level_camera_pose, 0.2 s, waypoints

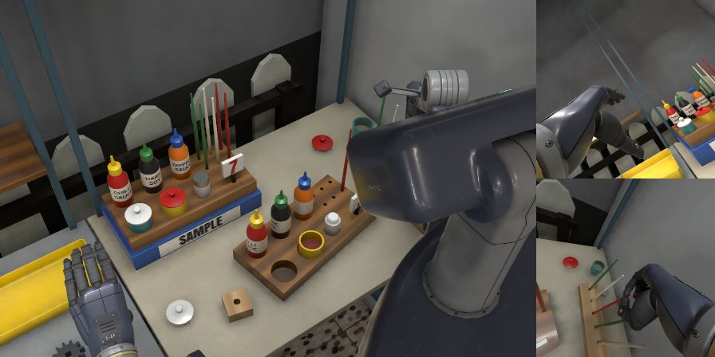R 298 864 922, -2 100 7, 11 -6 99, 0, tips 18 37 106, 19 52 108, 7 44 68, -10 40 61, -20 38 55. L -255 816 506, -35 50 79, 20 87 -46, 96, tips 15 12 123, 21 -106 124, 4 -106 125, -13 -107 122, -28 -104 102. Base. Camera 1070, 0 75 66, 100 0 0
R575716481498600507511494599000t500500500i500500500m500500500r500500500l500500500 L436704377465550579520587454096t500500500i500500500m500500500r500500500l500500500 B500500500

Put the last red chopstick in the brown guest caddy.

R575713481t500505497i501495497l501500500
